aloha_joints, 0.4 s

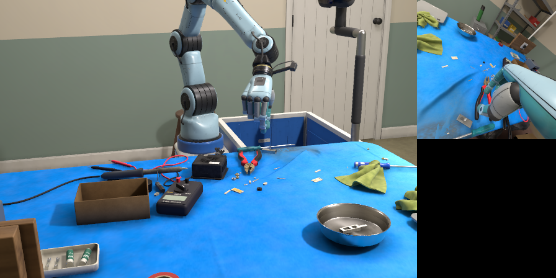R joints -112 -21 43 102 -49 39 87, 129 522 102, -2 5 -100, 49 87 3, 17, tips 17 31 148, 18 80 149, 7 52 88, -12 48 79, -26 46 71. Camera 562 1871 497, -18 -94 -29, -98 19 -3
[-1.959, -0.365, 0.744, 1.776, -0.847, 0.685, 1.511, 0.15, 0.017, 0.031, 0.148, 0.018, 0.080, 0.149, 0.007, 0.052, 0.088, -0.012, 0.048, 0.079, -0.026, 0.046, 0.071]

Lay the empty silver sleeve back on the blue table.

[-2.016, -0.426, 0.782, 1.856, -0.853, 0.751, 1.607, 0.15, 0.018, 0.031, 0.148, 0.017, 0.080, 0.149, 0.007, 0.052, 0.087, -0.012, 0.048, 0.079, -0.025, 0.046, 0.071]
